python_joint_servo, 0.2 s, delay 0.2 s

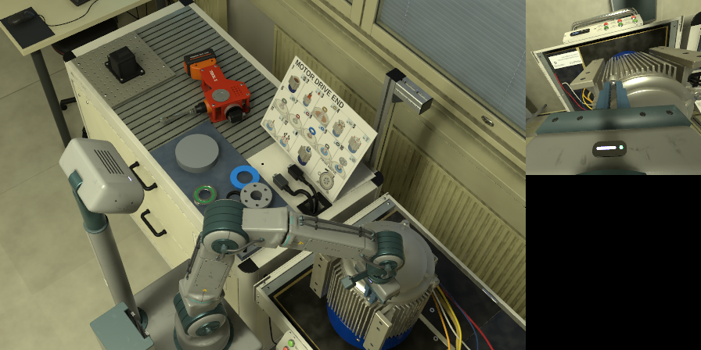R joints 16 6 -26 101 3 74 146, 388 -268 355, 0 0 -100, 13 99 0, 10. Torso joints 597. Base. Camera -273 -620 1798, 38 45 -81, 78 -63 2
arm.servo_j([0.275, 0.112, -0.446, 1.755, 0.045, 1.285, 2.540])
arm.gripper.move(0.010)
torso.move(0.597)
base.move(0.000, 0.000, 0.000)

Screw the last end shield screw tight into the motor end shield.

arm.servo_j([0.284, 0.113, -0.431, 1.754, 0.035, 1.285, 2.368])
arm.gripper.move(0.020)
